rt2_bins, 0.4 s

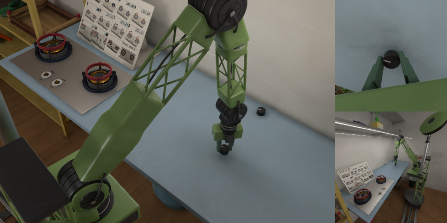R 631 -108 903, 0 0 -100, 84 -54 0, 38. Base. Camera -188 -698 2077, 47 54 -70, 76 -65 0

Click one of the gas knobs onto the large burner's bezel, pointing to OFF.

0 126 143 182 127 129 182 255 128 128 128
